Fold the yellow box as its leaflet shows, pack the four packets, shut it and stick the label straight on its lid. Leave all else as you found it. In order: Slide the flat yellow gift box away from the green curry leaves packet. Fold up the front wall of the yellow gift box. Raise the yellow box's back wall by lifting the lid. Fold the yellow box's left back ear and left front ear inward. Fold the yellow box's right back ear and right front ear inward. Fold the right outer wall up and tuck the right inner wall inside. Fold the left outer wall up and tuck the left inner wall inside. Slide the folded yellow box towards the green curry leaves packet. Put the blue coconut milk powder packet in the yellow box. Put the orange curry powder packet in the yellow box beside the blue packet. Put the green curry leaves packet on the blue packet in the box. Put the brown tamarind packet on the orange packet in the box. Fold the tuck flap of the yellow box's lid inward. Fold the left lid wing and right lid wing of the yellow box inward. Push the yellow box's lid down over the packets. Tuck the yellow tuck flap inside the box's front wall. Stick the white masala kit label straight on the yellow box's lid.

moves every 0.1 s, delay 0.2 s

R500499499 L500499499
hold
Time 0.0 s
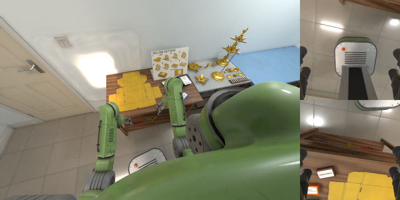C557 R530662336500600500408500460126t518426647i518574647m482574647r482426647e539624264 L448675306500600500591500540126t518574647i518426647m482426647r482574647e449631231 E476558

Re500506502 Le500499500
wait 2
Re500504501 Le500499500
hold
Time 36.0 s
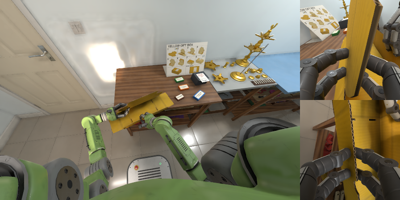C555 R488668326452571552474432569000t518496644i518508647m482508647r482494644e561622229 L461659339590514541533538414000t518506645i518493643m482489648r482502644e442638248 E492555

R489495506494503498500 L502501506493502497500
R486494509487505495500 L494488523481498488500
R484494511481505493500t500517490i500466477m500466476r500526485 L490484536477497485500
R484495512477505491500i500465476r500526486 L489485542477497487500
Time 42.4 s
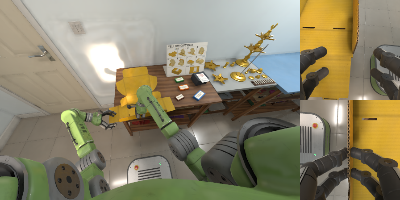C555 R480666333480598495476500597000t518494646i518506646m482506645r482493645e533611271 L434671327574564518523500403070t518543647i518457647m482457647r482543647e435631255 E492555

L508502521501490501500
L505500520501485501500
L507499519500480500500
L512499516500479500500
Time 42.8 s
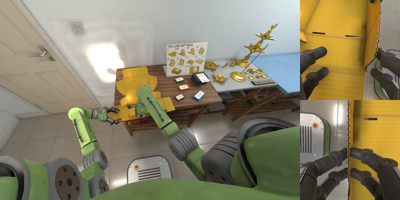C555 R480667333480598495476500597000t518494646i518506646m482506645r482493645e533611271 L439672337570565530540500408071t518544647i518457647m482457647r482543647e437633254 E492555

L517498514501481500500t500498500
L521499509501484500500
R500499499499499500500 L523499505501488500500
L524499501
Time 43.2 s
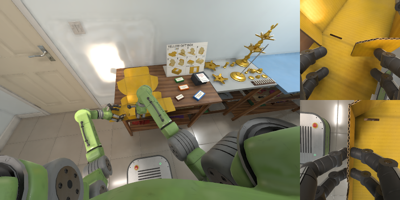C555 R480667333480598495477500597000t518494646i518506646m482505645r482493646e533611271 L446672343560565547562500421070t518543647i518457647m482457647r482543647e443636247 E492555

Rm500472482r500528483 L523499499501498500500
L515500498500499500500
L504500499t500502500
L488500499500502500500r500502500
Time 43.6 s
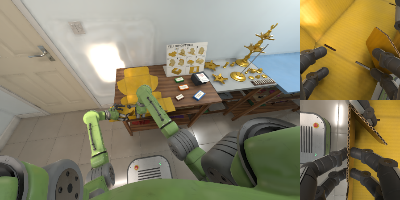C555 R480667333480598494476501597000t518493646i518506646m482506645r482493646e533610271 L453672344558565549565500424068t518541647i518457647m482457647r482541647e447637242 E492555

L474500499500505500500
R500500500 L467499499500507500500t500502500
L466498499500508500500
R502500498500499500500 L467491501500512500500
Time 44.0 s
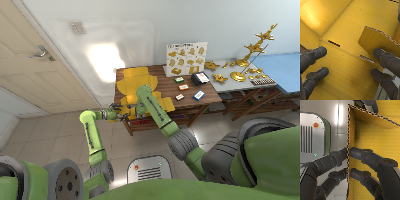C555 R480666333480598494476501597000t518493646i518506646m482505645r482493646e533610272 L444672343561565546560500420070t518543647i518457647m482457647r482543647e443636247 E492555

R503500496500498500500e501506498 L470484505499517500500
R503500496500497500500e501509498 L480479510496516498500
R503500497500497500500 L493479514492511497500
R503499497 L507479517488505496500
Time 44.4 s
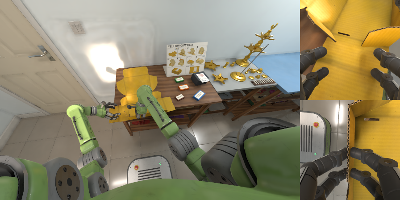C555 R480666332480598494474500596000t518493646i518506646m482505645r482493646e534612271 L433666345570564531542497409070t518543647i518457647m482457647r482543647e432630262 E492555

R504499496500498500500 L517479519486501495500
R504499495500497500500 L521479520485500494500
R503500496499497500500 L519481519485500495500
R502500498 L512488512491500497500
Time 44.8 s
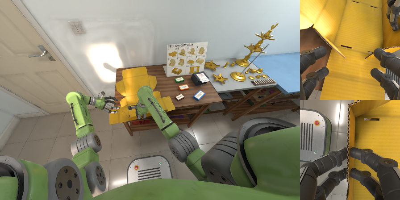C555 R481666331480598494470500595000t518493646i518506646m482505645r482493646e534613269 L438658353576563515537476410070t518543647i518457647m482457647r482543647e427620276 E492555

R501500499500499500500 L505496504497499499500
L501499499
hold
hold
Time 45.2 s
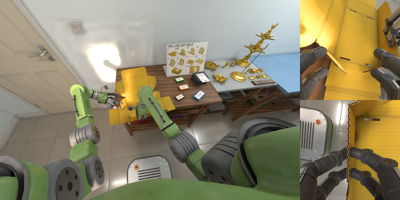C555 R482666330480598493469500595000t518493646i518506646m482505645r482493646e534613269 L441655356578562510536468413070t518543647i518457647m482457647r482543647e427616280 E492555

hold
hold
L500500500
hold
R501499499
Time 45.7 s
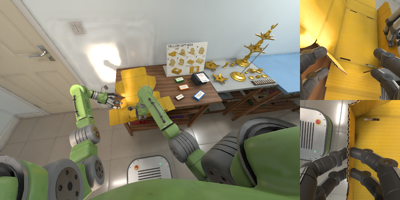C555 R482666331480598493469500595000t518493646i518506646m482505645r482493646e534613269 L441655356578562510536468413070t518543647i518457647m482457647r482543647e427616281 E492555

hold
Rm500473483r500529483
L504500502499499500500
L509503509497497499500
L514506511497497499500
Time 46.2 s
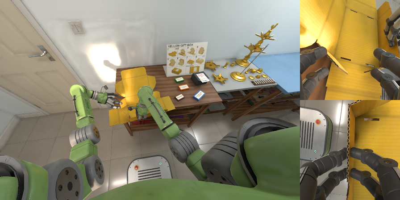C555 R482666331481598493469500595000t518493646i518506646m482506645r482493646e534613269 L441656356578562510537467413070t518543647i518457647m482457647r482543647e427616281 E492555

L519509507
L519511502
L517511498
L512510495
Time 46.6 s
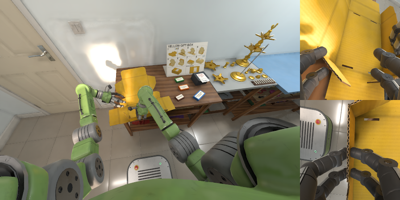C555 R482666331481598493469500595000t518493646i518506646m482506645r482493646e534613269 L448660360578561510539465415070t518543647i518457647m482457647r482543647e429618282 E492555

L508510493501500500500
L503507491503505500500m500501500
L499503490505513499500
L496502488505519499500
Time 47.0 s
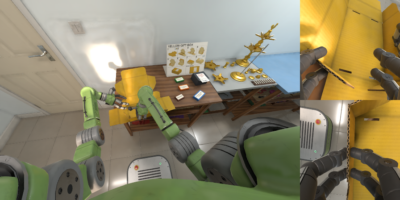C555 R482666331481598493469500595000t518493646i518506646m482506645r482493646e534613269 L451663357579561508534467412070t518543647i518457647m482456647r482543647e431620280 E492555

L496501488505521498500m500502500
L496501487505521497500m500503500
L496502485504521497500m500504500
R500499501498500500500 L498502482502515497500m500505500
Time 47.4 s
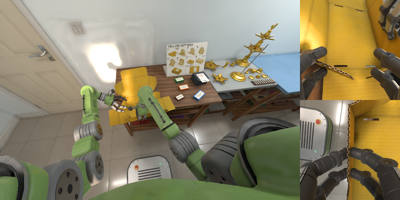C555 R482666331481598493469500595000t518493646i518506646m482505645r482493646e534613269 L449664352580558489505475403070t518543647i518457647m482454647r482543647e428615287 E492555

R499499504493500498500 L501503481500506496500m500507500
R498499506490500497500 L505504483500496495500m500508500
R498499506489500497500 L508505487501487495500m500509500
R499499505492500498500 L509505491503482494500m500511500
